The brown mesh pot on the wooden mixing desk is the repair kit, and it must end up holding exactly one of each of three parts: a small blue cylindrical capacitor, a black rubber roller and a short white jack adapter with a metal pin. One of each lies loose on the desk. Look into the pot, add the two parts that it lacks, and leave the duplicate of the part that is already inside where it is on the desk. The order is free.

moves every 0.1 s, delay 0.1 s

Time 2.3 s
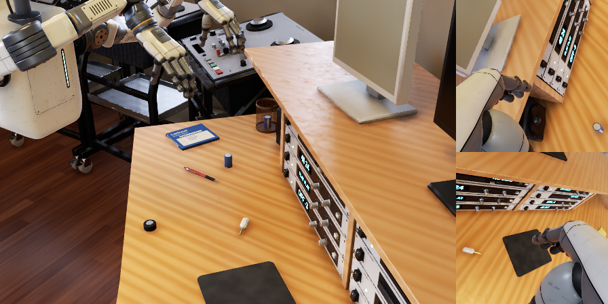C529 R467622558500600500584500445096t515488623i521606624m504606625r487607622l472604602e403585519 L492630643499600500416499555096t515512623i521394624m504394625r487393622l472396602e438629688

hold
Lm500502500
Li498500500m500519499r500511501l500502501
Li496500500m500544485r500542494l502524507
Li495500500m501556462r502564467l506554496
Lm502542456r503552448l507562468
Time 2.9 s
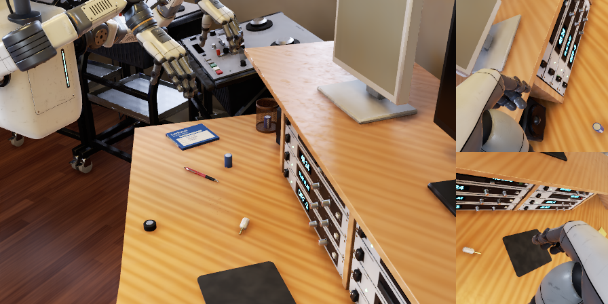C529 R467622558500600500584500445096t515488623i521606624m504606625r487607622l472604602e403585519 L492630643499600500416499555081t515512623i517394624m504438610r488436614l474422609e438629688

Li498500500m502519468r502525456l504539454
Ll502512462
Lm501501494r500500495
Lt500499500i499501500m500500495r500499495l501499494
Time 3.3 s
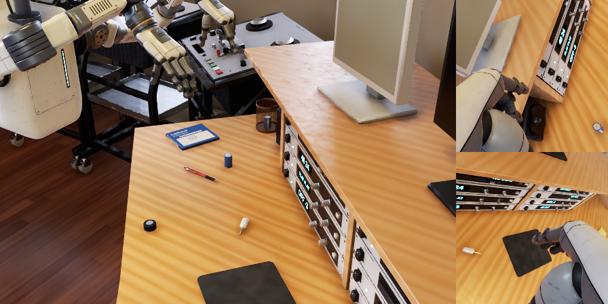C529 R467622558500600500584500445096t515488623i521606624m504606625r487607622l472604602e403585519 L492630643499600500416499555072t515512623i516395624m506457578r490461571l479461562e438629688

L499507498499502499500t500489501i499511501
L497518495498505497500t500486501l500500499
L494531490497508495500t500485501i500515501
L491541485496511494500t500487500i501513500
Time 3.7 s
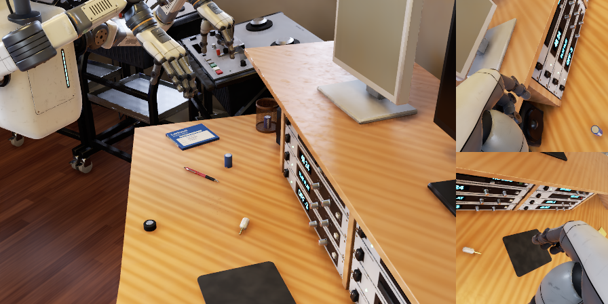C529 R467622558500600500584500445096t515488623i521606624m504606625r487607622l472604602e403585519 L491637641503600497421504561052t515499624i515407625m506457574r490460567l479461559e434637687

L488547480495513494500t500495501i501506501r500500499
L487546478495514495500t500482499i501517499m500500498r500500497l500500498
L485545475496515496500t500494500i500506500m500499500r500500499l501500500
L484543472496514497500t501481498i501518498m500500498r500500498l500500498
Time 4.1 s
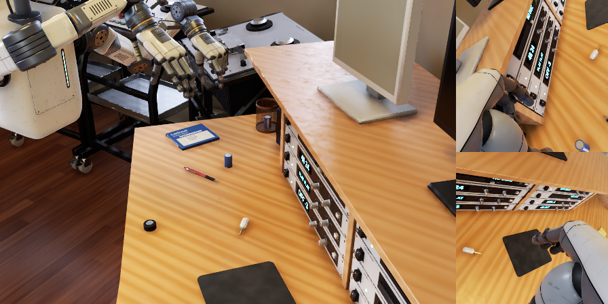C529 R467622558500600500584500445096t515488623i521606624m504606625r487607622l472604602e403585519 L485658631509599488436515575029t515484624i516424625m506456573r490460565l479461558e422654682

L484541469497514498500t500504500i499495500m500500501r500500501l500500501
L483539467498514498500r500500501l500500501
L482536465498513499500
L480534462499513500500i500496500
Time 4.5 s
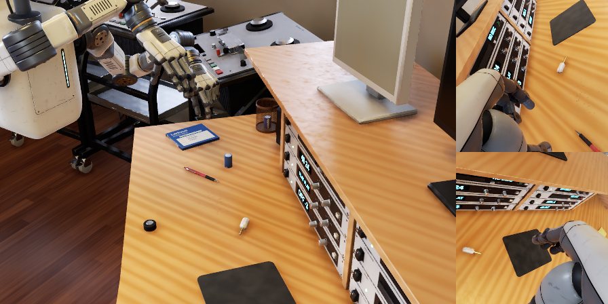C529 R467622558500600500584500445096t515488623i521606624m504606625r487607622l472604602e403585519 L478675616509598483453519586034t515486624i515420625m506456574r490460566l479461559e414662678

L480531461500513500500t500502500
L480528459501513500500
L479525458502512501500
L478524456502511501500
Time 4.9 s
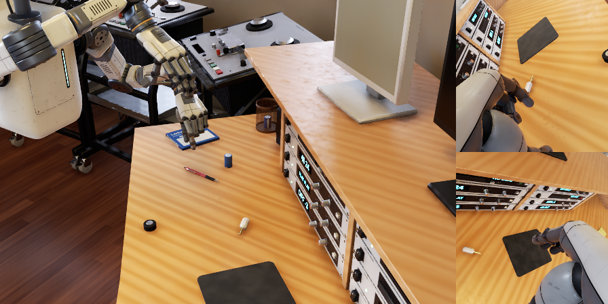C529 R467622558500600500584500445096t515488623i521606624m504606625r487607622l472604602e403585519 L468688598505599484471517594036t515488624i515418625m506456574r490460566l479461559e415665673

L478522455503511501500
L478520455504511501500e514515470
L478518454505510501500e512516464
L477517453505510501500e511515460
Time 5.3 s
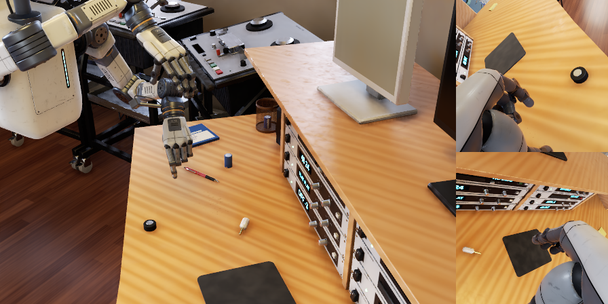C529 R467622558500600500584500445096t515488623i521606624m504606625r487607622l472604602e403585519 L458698578501599490487510599036t515488624i515418625m506456574r490460566l479461559e421672660

L477516454505510501500e509512459
L478515456505509500500e507509460
L481513462505508500500e505506464
L486509473503506500500e503504473
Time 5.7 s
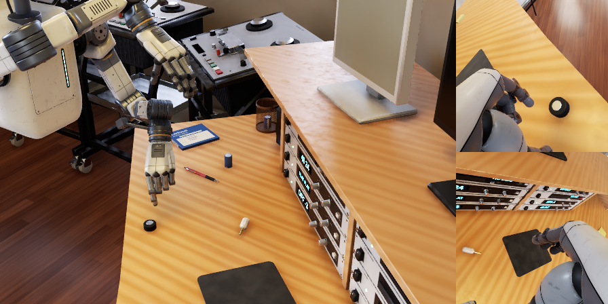C529 R467622558500600500584500445096t515488623i521606624m504606625r487607622l472604602e403585519 L448705560500600499502501600036t515488624i515418625m506456574r490460566l479461559e425676642

L492505485501503500500
hold
L499500499500500500500
hold
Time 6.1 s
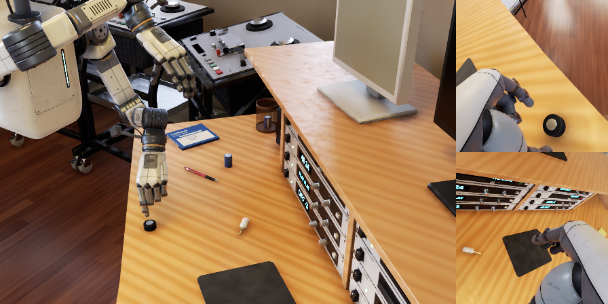C529 R467622558500600500584500445096t515488623i521606624m504606625r487607622l472604602e403585519 L446706556500600500505500600036t515488624i515418625m506456574r490460566l479461559e425676638

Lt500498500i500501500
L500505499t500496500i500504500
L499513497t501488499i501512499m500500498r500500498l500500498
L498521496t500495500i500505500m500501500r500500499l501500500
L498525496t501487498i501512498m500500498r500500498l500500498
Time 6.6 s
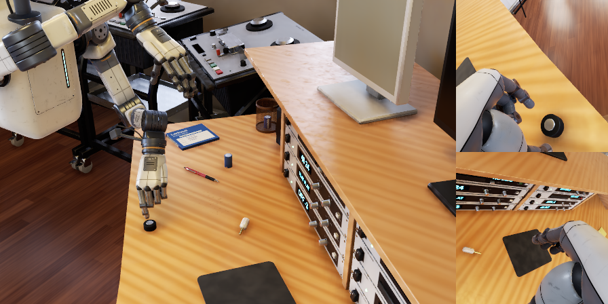C529 R467622558500600500584500445096t515488623i521606624m504606625r487607622l472604602e403585519 L445710555500600500505500600025t516481624i516426625m506456573r490460565l478461559e424677638

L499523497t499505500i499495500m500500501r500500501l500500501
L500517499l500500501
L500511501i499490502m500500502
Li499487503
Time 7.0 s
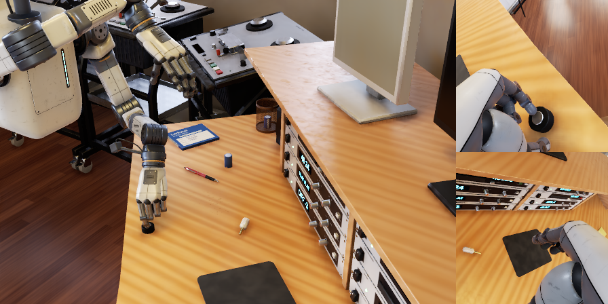C529 R467622559500600500584500445096t515488623i521606624m504606625r487607622l472604602e403585519 L445717553500600498505502600024t515483624i516432623m506457573r490460566l478461559e422677638

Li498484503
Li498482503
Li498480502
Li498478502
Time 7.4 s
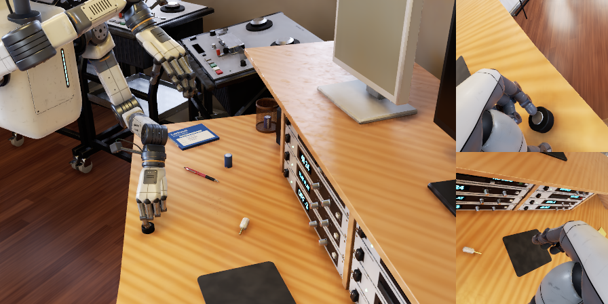C529 R467622559500600500584500445096t515488623i521606624m504606625r487607622l472604602e403585519 L445716553500600497505503600026t515485624i516431624m506457574r490460566l479461559e422677639

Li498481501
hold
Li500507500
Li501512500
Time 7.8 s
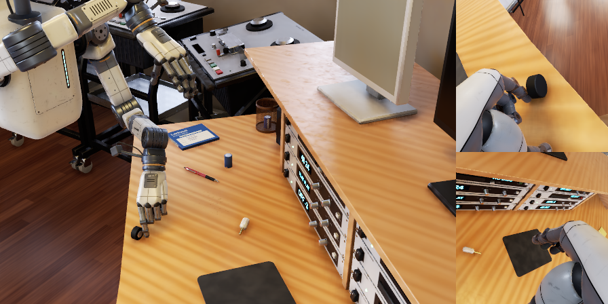C529 R467622558500600500584500445096t515488623i521606624m504606625r487607622l472604602e403585519 L445719554500600500505500600037t515485624i514409626m506457574r490460566l479461559e422678639

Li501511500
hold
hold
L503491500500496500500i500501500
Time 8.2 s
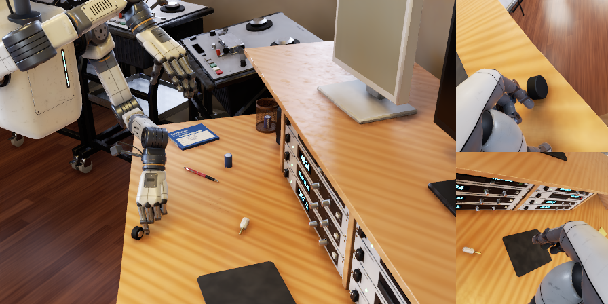C529 R467622558500600500584500445096t515488623i521606624m504606625r487607622l472604602e403585519 L445719554500600500505500600032t515485624i515421626m506457574r490460566l479461559e422677639

L505481500500492500500
L502479499500487501500
L498482498500484501500
L496484497500482500500e491502497
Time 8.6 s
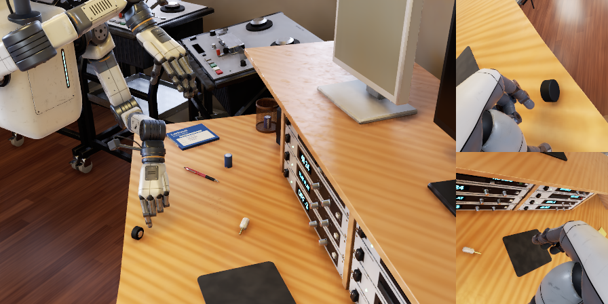C529 R467622558500600500584500445096t515488623i521606624m504606625r487607622l472604602e403585519 L446712554500600500490500599031t515485624i515421626m506457574r490460566l479461559e419678637

L496487497500481500500e499500499
L495490496500481500500e503500499
L494492495500482500500e504500497
L493494495500482501500e504499495
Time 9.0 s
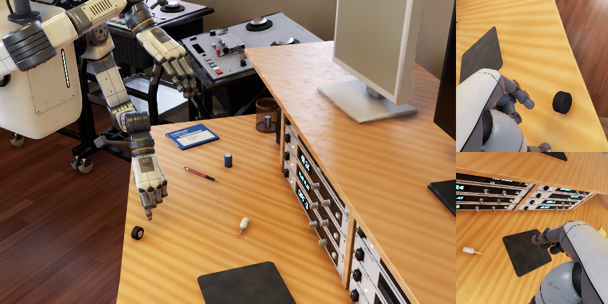C529 R467622558500600500584500445096t515488623i521606624m504606625r487607622l472604602e403585519 L444706552500600500463500593031t515485624i515421626m506457574r490460566l479461559e419678636

L493496495500482501500e504499494
L493496494500482500500e504499492
L493497494500482501500e504499490
L492499495500481501500e504499488
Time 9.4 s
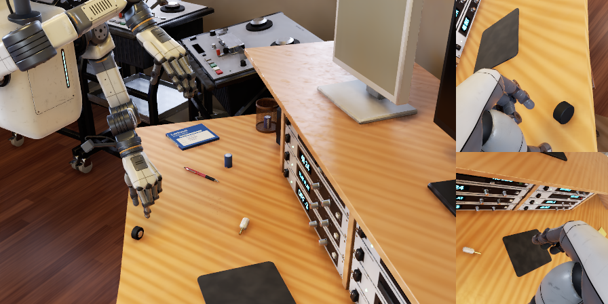C529 R467622558500600500584500445096t515488623i521606624m504606625r487607622l472604602e403585519 L441704550500600500439500579031t515485624i515421626m506457574r490460566l479461559e421678633

L492501495500481500500e498501486
L493501494500482500500e489502484
L494502495500483501500e485502484
L494503496500486501500
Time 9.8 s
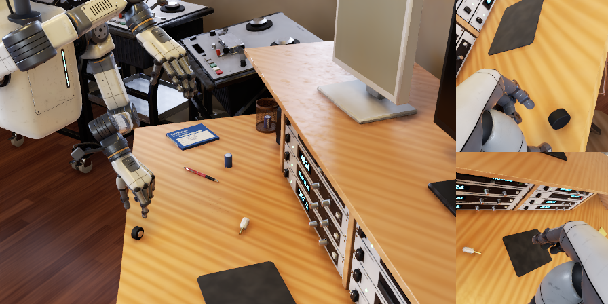C529 R467622558500600500584500445096t515488623i521606624m504606625r487607622l472604602e403585519 L438705547500600500419500559031t515485624i515421626m506457574r490460566l479461559e418678626

L496503497500490500500
L498501498500494500500
hold
hold
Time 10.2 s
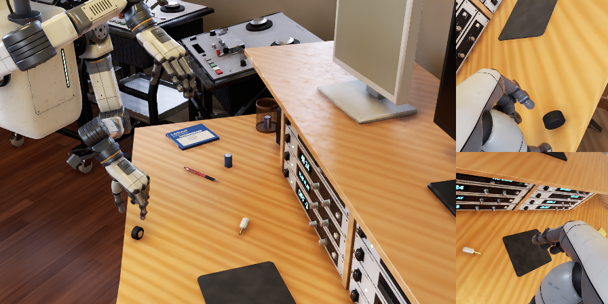C529 R467622558500600500584500445096t515488623i521606624m504606625r487607622l472604602e403585519 L436705546500600500412500548031t515485624i515421626m506457574r490460566l479461559e415679623

hold
L503507496500501500500t500495501i500506500
L505515492500502500500
L504521492500502500500t500496500i500506500
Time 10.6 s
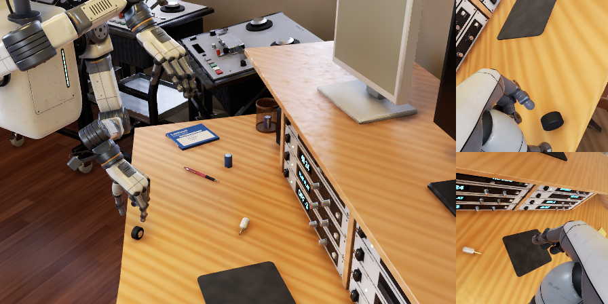C529 R467622558500600500584500445096t515488623i521606624m504606625r487607622l472604602e403585519 L437709545500600500413500549026t515482625i515425626m506457574r490460566l479461559e415679623

L503523494500502500500t500495500i500505500
L501519496t500496499i500505499
L500513498t501489498i502512497m500500498r500500498l500500498
L500507500t500497499i500504499m500500499r500499500l501500500
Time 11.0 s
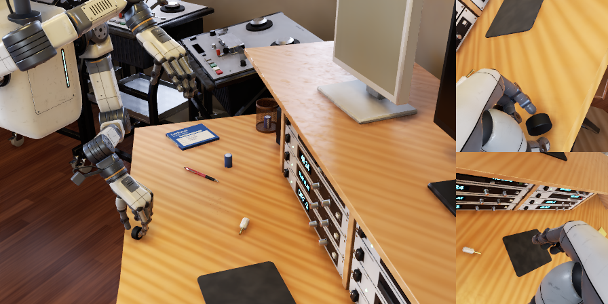C529 R467622558500600500584500445096t515488623i521606624m504606625r487607622l472604602e403585519 L438717543500600500414500551016t515476624i515432625m506457574r490460565l478461559e415679623

Lt501493499i501507499m500500498r500500498l500500499
Lt500504501i499494501m500500501r500500501l500500501
Li499495501l500500501
hold
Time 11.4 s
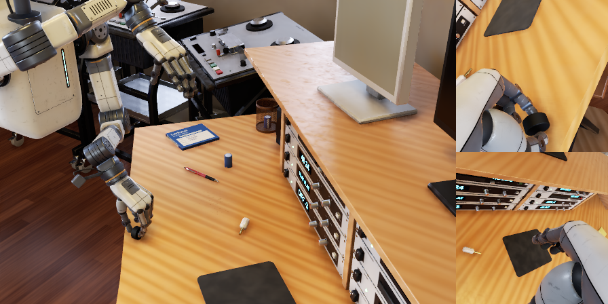C529 R467622558500600500584500445096t515488623i521606624m504606625r487607622l472604602e403585519 L438717543500600500414500551015t516474624i516432625m506457574r490460565l478461559e415679624

Lt499496501i499502501
Li500504500
Lt500494500i500505500
Lt500494500i500506500
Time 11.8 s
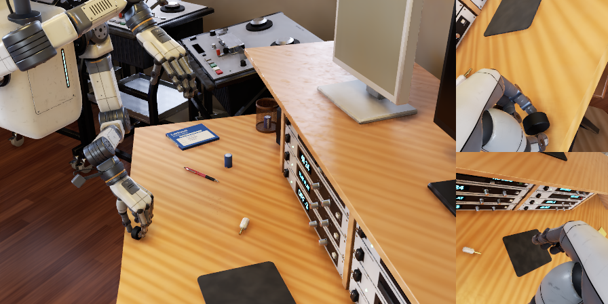C529 R467622558500600500584500445096t515488623i521606624m504606625r487607622l472604602e403585519 L438717543500600500414500551011t515471625i515434625m506457574r490460566l479461560e415679624

Lt500494500i500505500
Lt500495500i501506500
Lt500494500
Lt500496499i501505499
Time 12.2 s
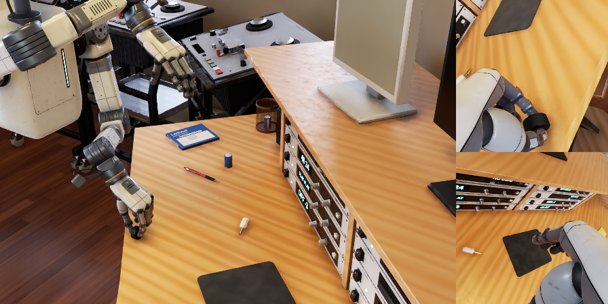C529 R467622558500600500584500445096t515488623i521606624m504606625r487607622l472604602e403585519 L438717543500600500414500551004t515466625i516438626m506457574r490460566l479461560e415679624

Lt501492497i501509497m500500498r500500498l500500498
Lt501487495i502514495m500500497r500500497l501500497
L501499501m500500497
L504492507500498499500t501485495i502514495m500500497r500500497l501499497
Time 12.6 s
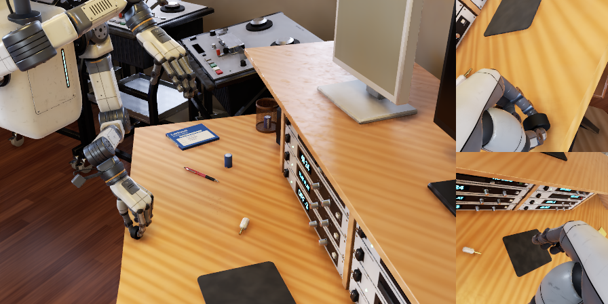C529 R467622558500600500584500445096t515488623i521606624m504606625r487607622l472604602e403585519 L438717543500600500414500551003t515466625i516440626m506457571r490460563l479461557e415679624

L507484515499496498500m500500497r500500497
L512475525498494497500m500500497l500500498
L517469532498493496500m500500497r500500497l500500498e508500521
L522471538499491496500e510499524
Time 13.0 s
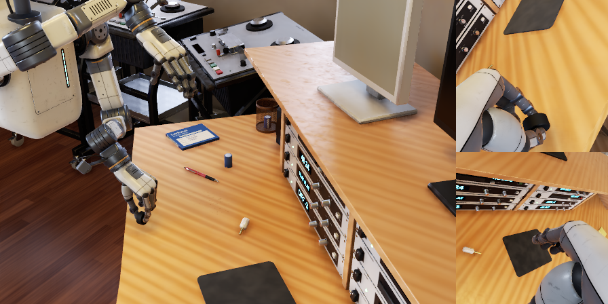C529 R467622558500600500584500445096t515488623i521606624m504606625r487607622l472604602e403585519 L443707553504600497410505543003t515465624i515440626m507456568r490460560l479460554e416679631

L527477541499490496500m500500497r500499497l500499498e508498527
L531484541499489495500e508496530
L535489542499489494500t502486496m500500497l500499498
L537494541499489494500r500499499
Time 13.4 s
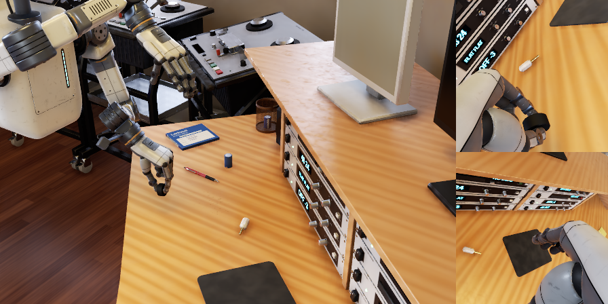C529 R467622558500600500584500445096t515488623i521606624m504606625r487607622l472604602e403585519 L457699571512599496405513528003t515465624i515440626m507456565r490459558l478459552e420677644

L537497539499489494500
L538497539499489494500m500499499r499499499l500499499
L537496539499490494500e508488529
L535495540500490494500e507486528
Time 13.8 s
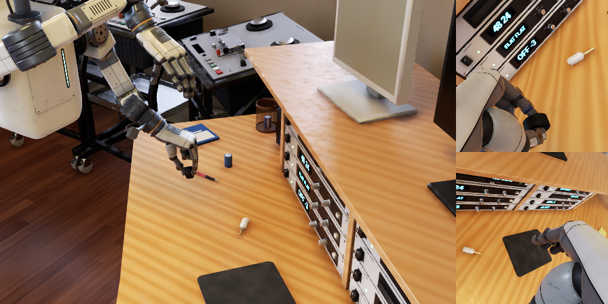C529 R467622558500600500584500445096t515488623i521606624m504606625r487607622l472604602e403585519 L474697588521598497403521512003t515465625i515440625m507455563r490458556l478458551e422673657

L534495542500489494500r500499499e504486526
L531496544500488493500e500486526
L528497545500488493500e498485525
L525496548501488493500
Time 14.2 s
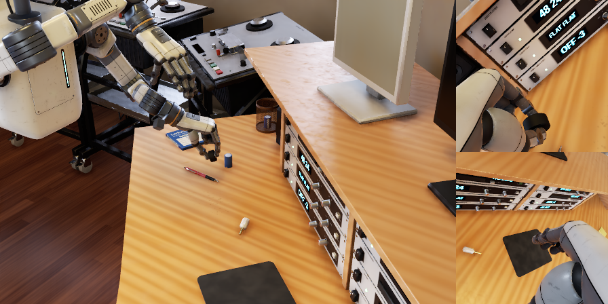C529 R467622558500600500584500445096t515488623i521606624m504606625r487607622l472604602e403585519 L489696608530595501405530495003t515465625i515440625m507455563r490457556l478458551e423666669

L520496550501488494500
L515496551501488494500
L512496553502488493500e488483523
L510496553502488493500e487482522
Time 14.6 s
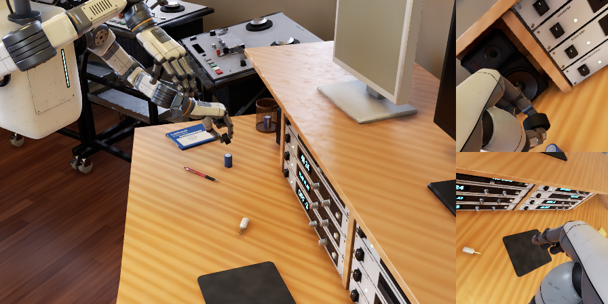C529 R467622558500600500584500445096t515488623i521606624m504606625r487607622l472604602e403585519 L496694631538592508410539479003t515465625i515440625m507455563r490457556l478458551e418659680

L509496553502488494500
L508496554503488494500
L509496553503488494500e486490510
L512496553503487494500e491492507
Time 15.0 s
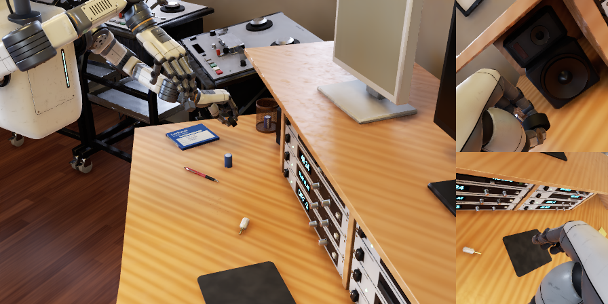C529 R467622558500600500584500445096t515488623i521606624m504606625r487607622l472604602e403585519 L501692654544588518419548465003t515465625i515440625m507455563r490457556l478458551e411653686

L515496551504488494500e496495504
L518497548504488495500e501499501
L520497543503489495500e506501499
L517497533503491496500e508501498
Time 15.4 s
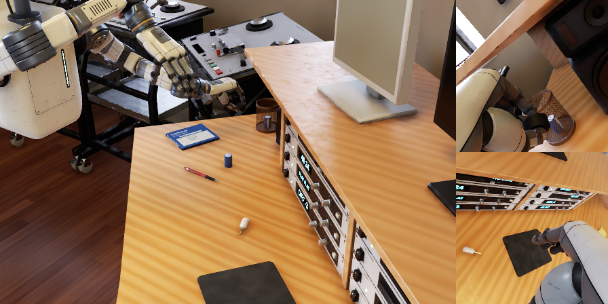C529 R467622558500600500584500445096t515488623i521606624m504606625r487607622l472604602e403585519 L509690676547583531431556454003t515465625i515440625m507455563r490457556l478458551e412651687

L512498522502494497500
L506498512
hold
L500500500
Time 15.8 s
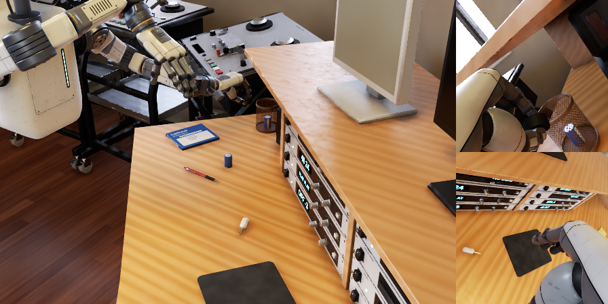C529 R467622558500600500584500445096t515488623i521606624m504606625r487607622l472604602e403585519 L512689683547581535435559452003t515465625i515440625m507455563r490457556l478458551e413652687

hold
L502501500
L510503506500500501500
L521505513498500503500
L531510519497500504500
